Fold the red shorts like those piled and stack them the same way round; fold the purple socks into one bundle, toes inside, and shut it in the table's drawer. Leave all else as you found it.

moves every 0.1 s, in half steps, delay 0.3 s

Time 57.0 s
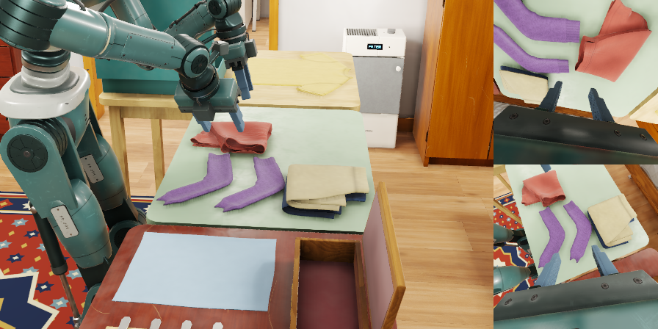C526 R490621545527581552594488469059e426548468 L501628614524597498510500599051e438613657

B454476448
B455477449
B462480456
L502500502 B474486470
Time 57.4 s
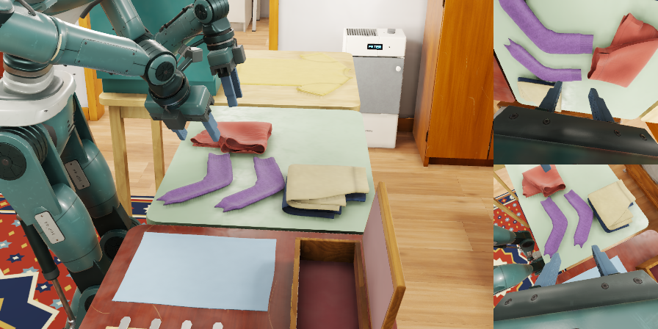C526 R475621531532581549591488462059e405548459 L491629599524597495519500598051e432613647

B489494486
hold
R506500502500500502500
R502500500
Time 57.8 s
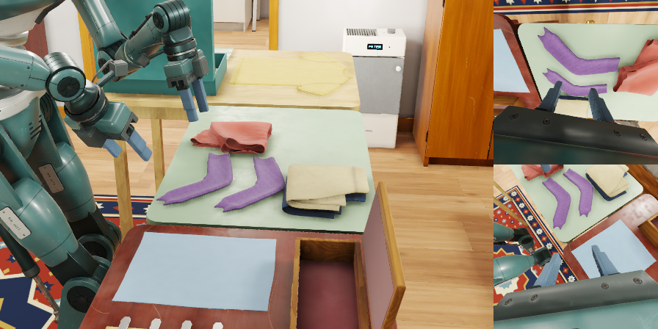C526 R447621512539581545585487449059e368548450 L472628577524597493532499595051e421613633

hold
hold
hold
hold
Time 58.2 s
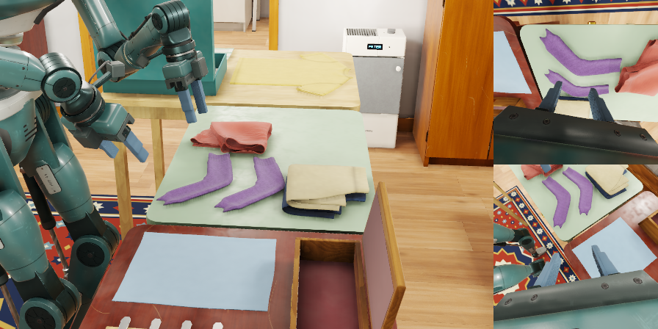C526 R448621513538581545585488449059e369548451 L474628578523597492532500595051e422613633

R500508500e500508500 L500508500e500508500
R500524500e500524500 L500524500e500524500
R500540500e500538500 L500540500e498538502
R500550500e502544500 L500550500e496544502
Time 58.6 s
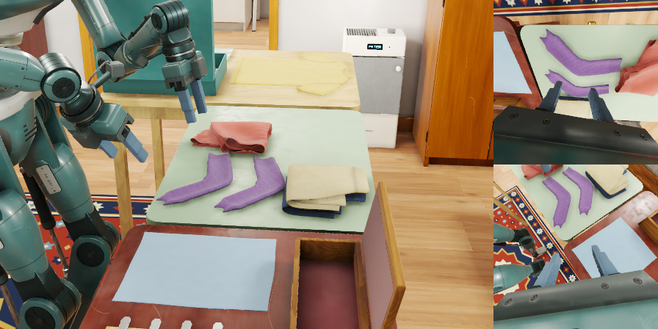C526 R448621512538581545585488449059e369548451 L474628577523597492532500595051e422613633

R500550500e504544500 L500550500e496544502
R500544500e502542500 L500546500e498542502
R500536500e498540500 L500538500e502540500
R500526500e494536500 L500524500e506536496
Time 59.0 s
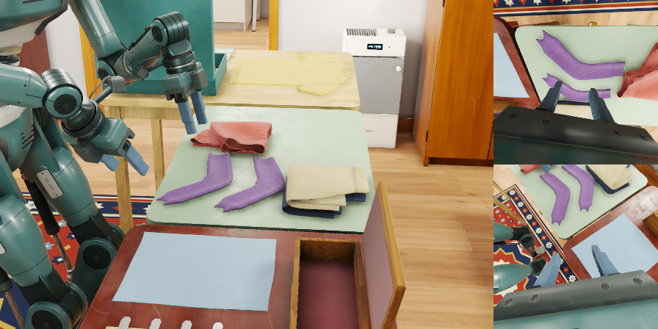C526 R448629512538581545585488449059e369555451 L473636577523597492532500595051e421620633

hold
hold
L500500500
hold
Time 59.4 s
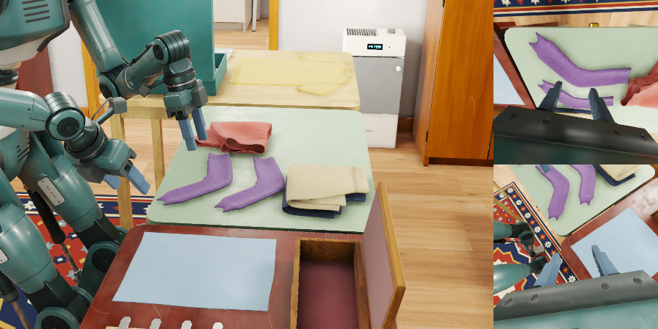C526 R448637512538581545585488449059e369563451 L473645577523597492532500595051e422629633

hold
R500500500 L503500510
L508500519500498502500
L515500537500496504500
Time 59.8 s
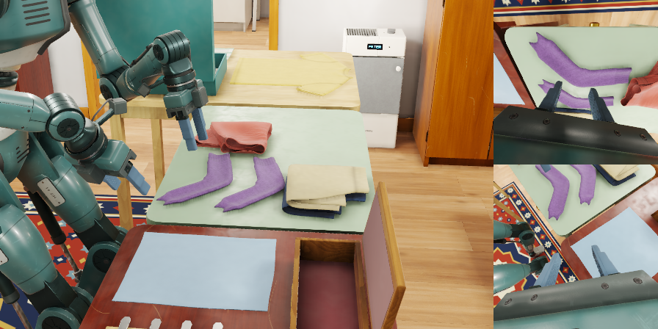C526 R448637512538581545585488449059e369564451 L474644577523597492532500595051e422629633

L522500552502496504500
L527498566502496504500
L530498574502494506500
L530498578502494506500
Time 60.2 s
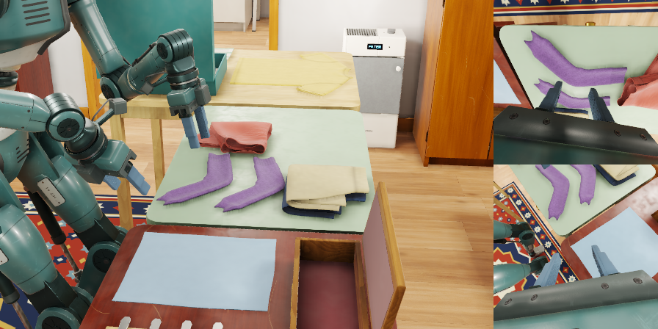C526 R448637512538581545585488449059e369564451 L475644582522597493531500595051e422629635

L528500578502494506500
L526500576502494506500e514490549
L526500576502494506500e516486555
L526500576502494506500e512486551
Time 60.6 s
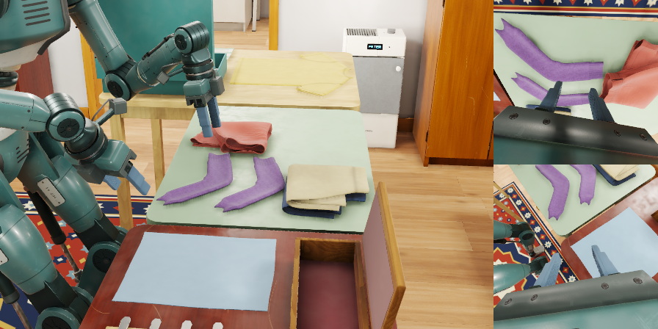C526 R448637512538581545585488449059e369564451 L481644597518598495527500596051e424628644

L524500574502494506500e510486545
L522500575502494506500e511478557
L522502575498494506503e514470571
L520508575491496509500e506466578
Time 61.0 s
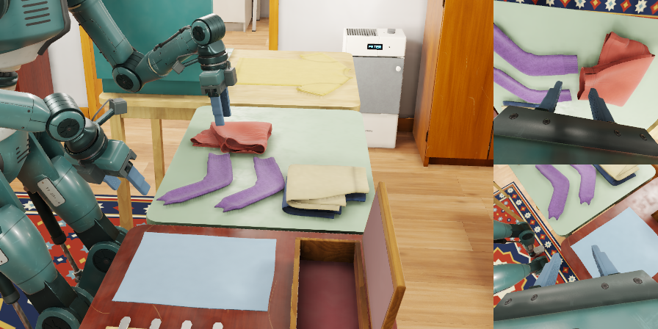C526 R448637512538581545585488449059e369564451 L487644614514599497522499597051e427626655

L518512573483498511500e500464576
L517520569479498514500e496462573
L515528567479498514500e492470557
L513528561481498512500
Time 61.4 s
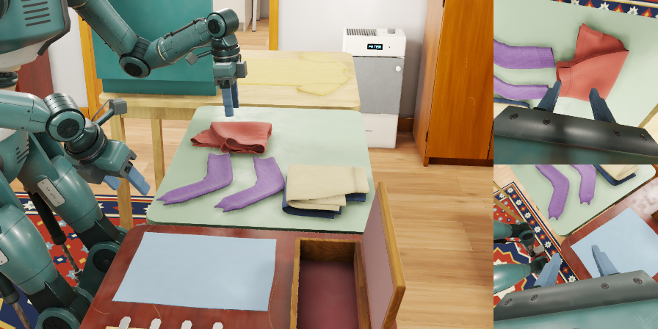C526 R448637512538581545585488449059e369564451 L492644630509600496519503598054e429620669

L510526551485498509500
L507520536489498507500
L504512522
L503506510498500500500
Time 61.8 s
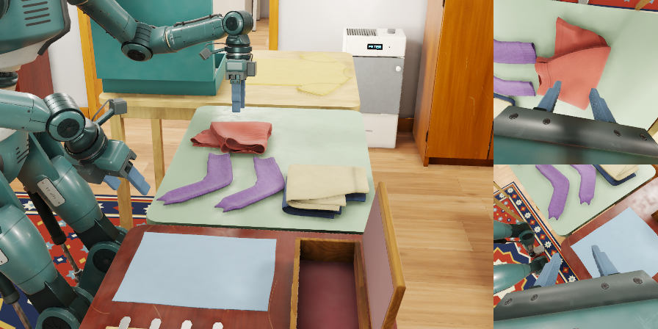C526 R448637512538581545585488449059e369564451 L495649645499598480516520597054e427614681

hold
L500500500
hold
hold
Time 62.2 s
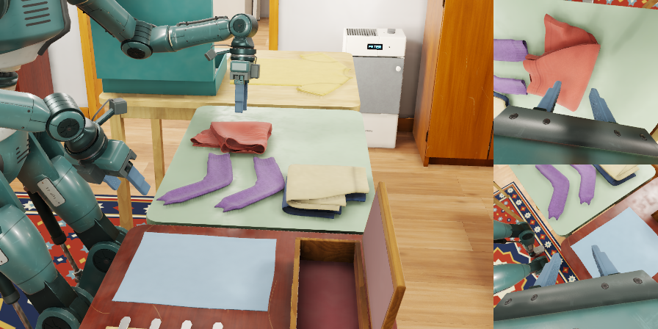C526 R448637512538581545585488449059e369564451 L496652651496597475515526596054e427613683

L500504500
L500510500
L500520498504502500500
L500528498506502500500
L500534498506502500500
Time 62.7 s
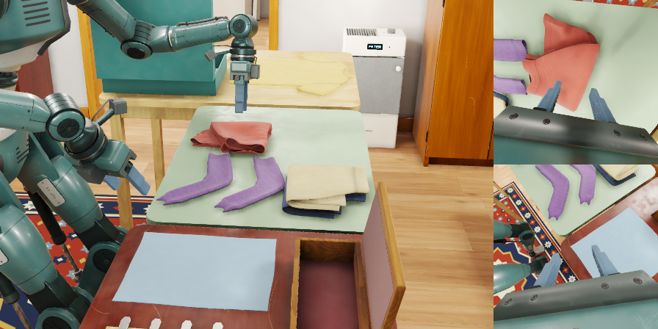C526 R448637512538581545585488449059e369564451 L496653651496597475515525596054e427613683

L500538498506502500500
L500536500
L500532500
L500522502
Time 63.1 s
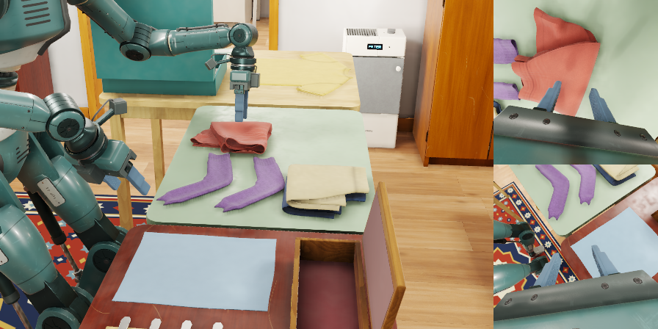C526 R448637512538581545585488449059e369564451 L496659650496598479516522596054e426614681

L500514500
hold
hold
hold
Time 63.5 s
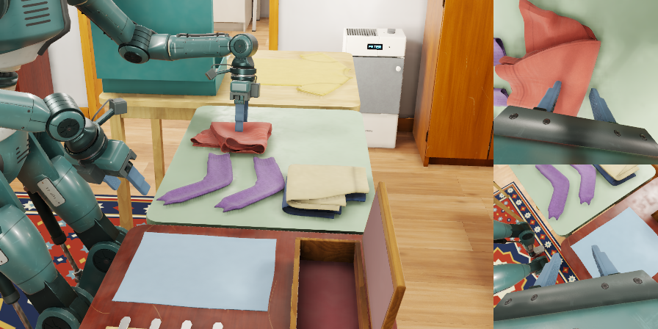C526 R448637512538581545585488449059e369564451 L496665650496598480517521596054e426616680

Le497508488
Le493524468
Le494532452
Le496532444
Le497528440
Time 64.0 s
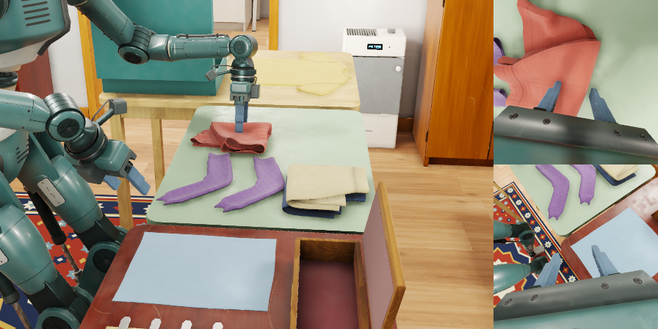C526 R448637512538581545585488449059e369564451 L496666650496598480517521596054e425616679

Le499526440
Le502520444
hold
hold
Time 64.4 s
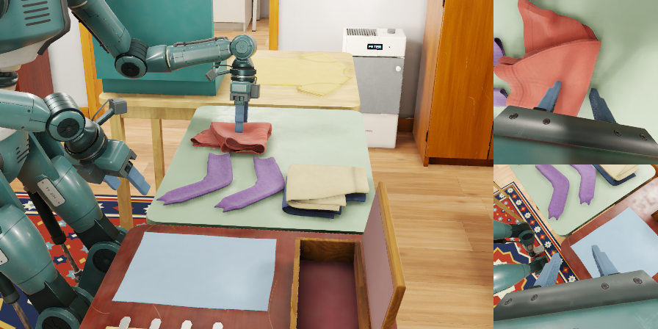C526 R448637512538581545585488449059e369564451 L496666650496598479517521596054e424623668

hold
hold
L502504500
L502508500
hold
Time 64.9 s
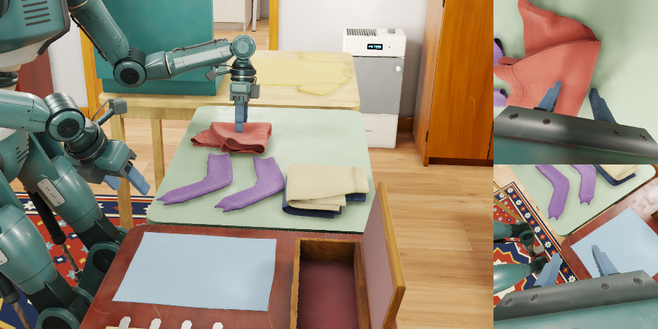C526 R448637512538581545585488449059e369564451 L496666650496598480517521596054e424626661

hold
L500510498500500500496
L500510496502500500490
L499510490498502500500
L499508486494502500493
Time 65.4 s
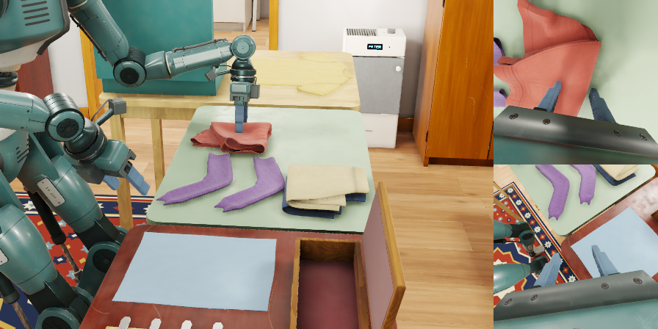C526 R448637512538581545585488449059e369564451 L496666650496598480516520597053e424625661

L497508484490502501500
L497508484488500503490
L497508486486500503500
L497508486486500503494
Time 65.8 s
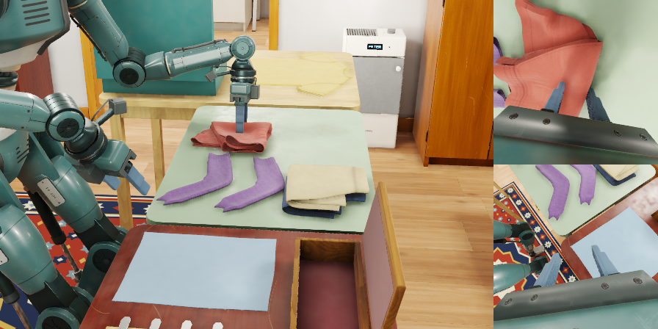C526 R448637512538581545585488449059e369564451 L496666650497598481516519597038e424626661

L497508484484502503500
L497508484480502504492
L497510484476500504500
L497510484474500504492
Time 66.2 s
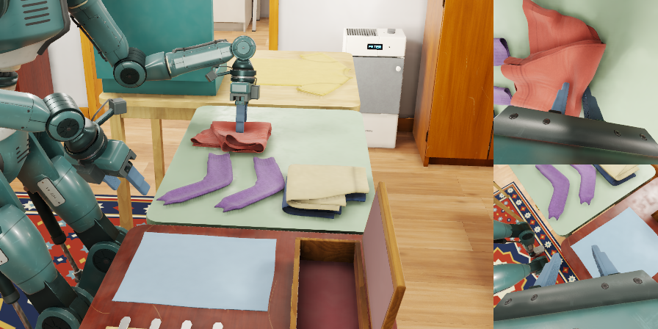C526 R448637512538581545585488449059e369564451 L496666649496596474516526595025e424626660

L497512482474502506500
L497512484476502506493
L497514482484500503493
L497516486494500500495
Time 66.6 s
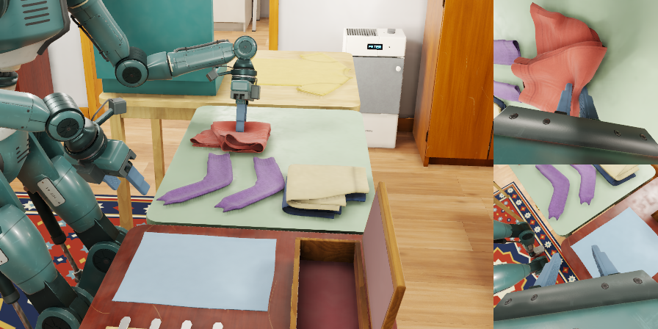C526 R448637512538581545585488449059e369564451 L496666648493591459515542590013e426625660

hold
hold
hold
L497510492
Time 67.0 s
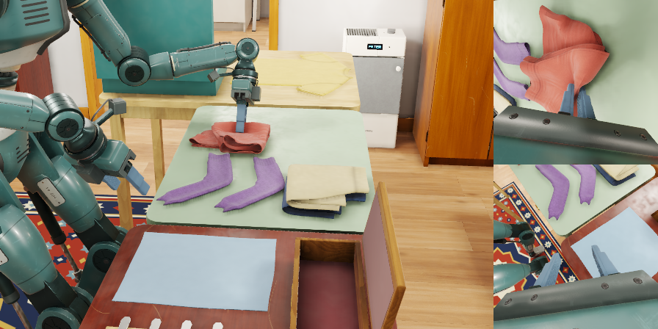C526 R448637512538581545585488449059e369564451 L496666646492587451515550586008e426625660

L497504492
L500492494
L500478494
L499466492e499496514
L499458492498498500500e500492524
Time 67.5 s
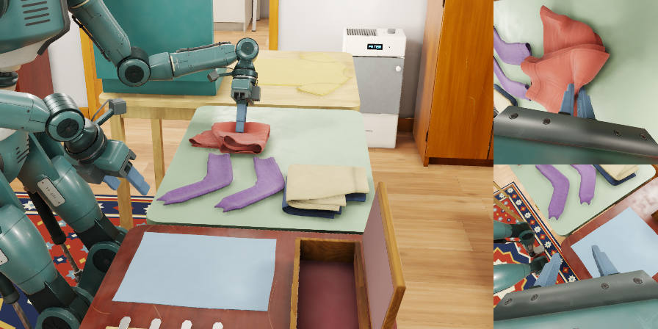C526 R448637512538581545585488449059e369564451 L496666646492587451515550585008e426625660

L499456492e500492524
L499454488496498498500e500492522
L501456484496496498500e500492522
L499458482e502490522
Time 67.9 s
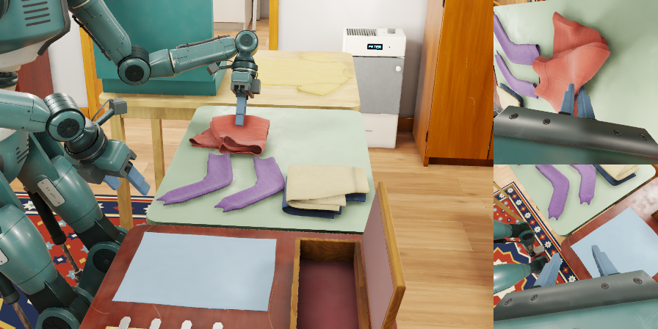C526 R448637512538581545585488449059e369564451 L495659644492587451514550585008e426624662

L501462482498498500500e504490520
L501468482496498500500e504490520
L501478486e501492518
L499486492e499494512
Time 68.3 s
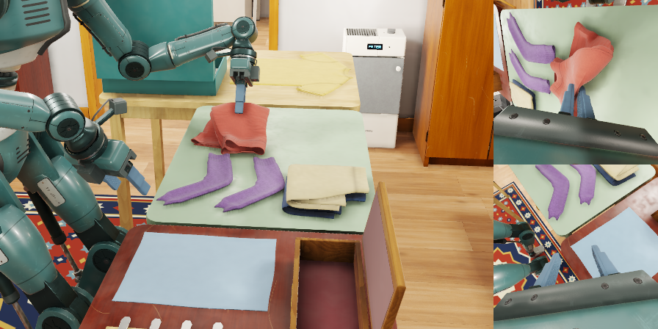C526 R448637512538581545585488449059e369564451 L495650641494586449513551585008e426622667

Le498496506
hold
L500500500
hold
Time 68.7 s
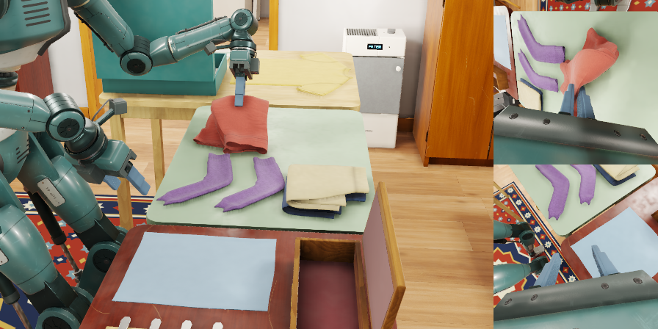C526 R448637512538581545585488449059e369564451 L495644638494585448512552584008e427620671

L500498500
L502492498498498498500
L502482494498496498500e499494512
L501468490500492500500e504488520
L503454486500488502500e510482523
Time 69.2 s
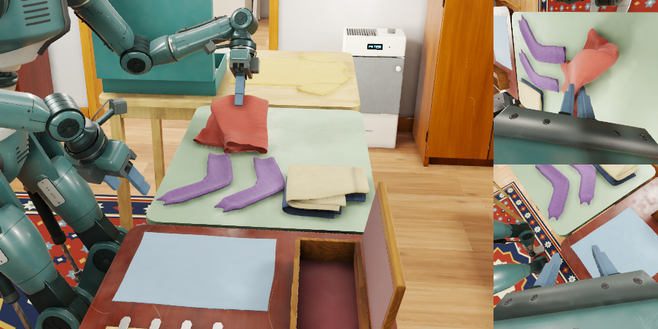C526 R448637512538581545585488449059e369564451 L495644638494585448512553584008e427620671

L506446479498486502500e514478525
L508444477498484502500e516474527
L510452475496482502500e514476523
L512464473496480500500e509482515
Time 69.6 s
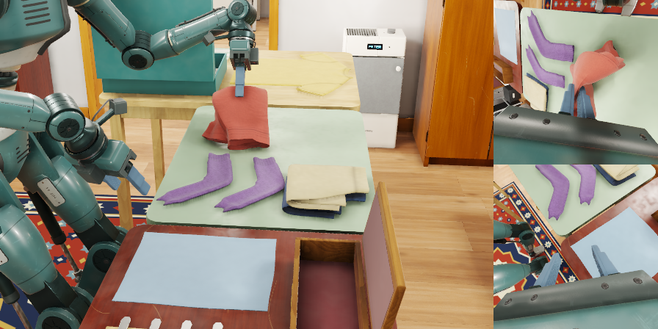C526 R448637512538581545585488449059e369564451 L496636635498585447506553585008e428618674

L516474469494478498500e506496500
L519480466494474498500
L523482466492472499500
L525484466492472499500
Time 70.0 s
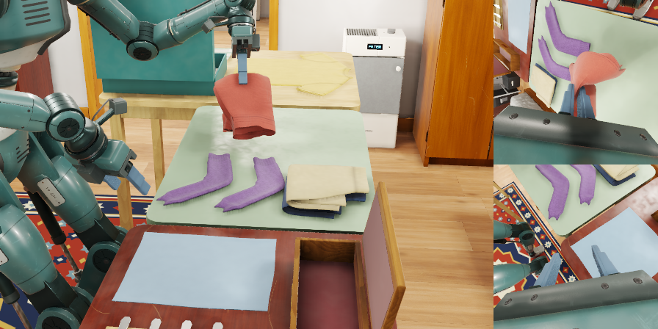C526 R448637512538581545585488449059e369564451 L498627629505584445494555583008e431613679

L527486464494472496500
L529488462494472496500
L531488459494472496500
L533490459494472498500
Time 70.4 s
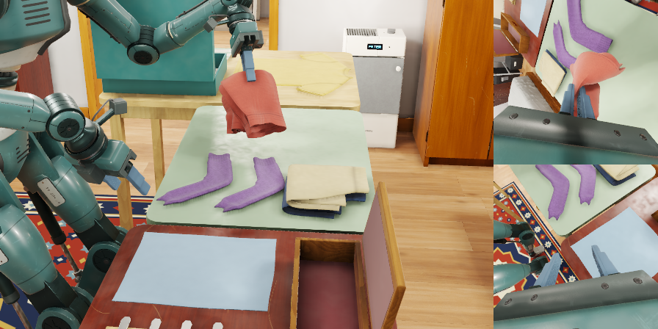C526 R448637512538581545585488449059e369564451 L503623622517580443478559577008e432615675

L533490459492472499500
L533492459492474497500
L531496457494474496500
L531496457496472496500
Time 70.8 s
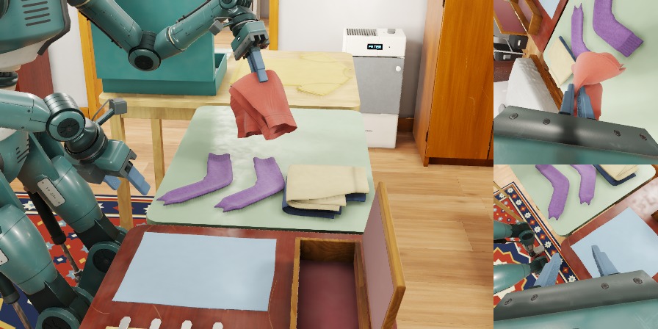C526 R448637512538581545585488449059e369564451 L511621612532577445462564567008e434617666

L531498455496472496500
L531498455496472494500
L531500455496472494500
L531498455496472494500
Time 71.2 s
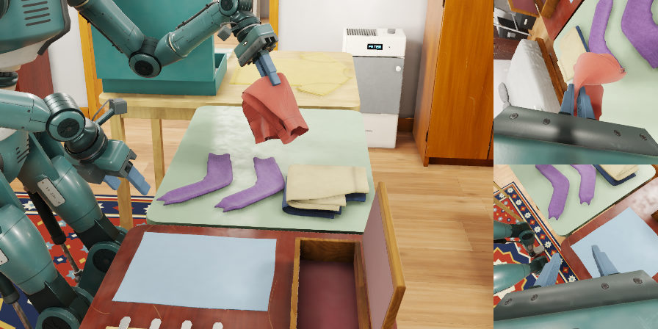C526 R448637512538581545585488449059e369564451 L517620604544574449452567557007e436619660

L530498453498472494500
L528500452497472492500
L528500450497472492500
L530500449496472494500
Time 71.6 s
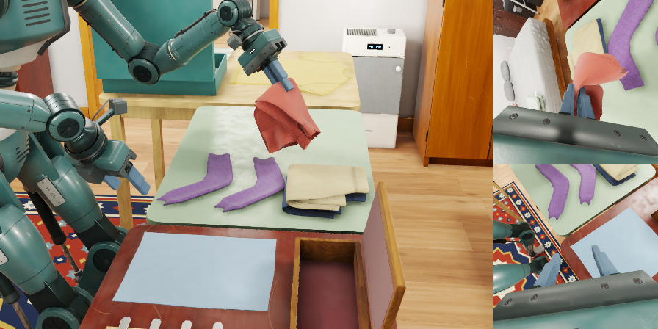C526 R448637512538581545585488449059e369564451 L524620594556571457444571544007e437620650

L530502447496472494500
L530504447498472494500
L530504447498472494500
L530504447496472494500
